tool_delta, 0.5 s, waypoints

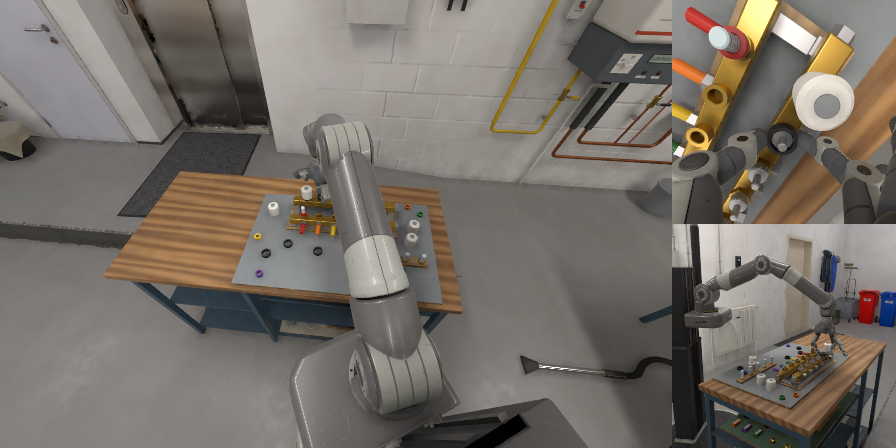R -60 761 778, 0 100 0, -37 0 93, 30, tips 0 -29 175, 30 115 164, 0 23 177, -30 116 164. Base. Head -22 51. Camera 861, 0 77 63, 100 0 0

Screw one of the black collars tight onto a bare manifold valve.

R500500499500500606502t500498500i500499501m500501500r500499501 B501500500
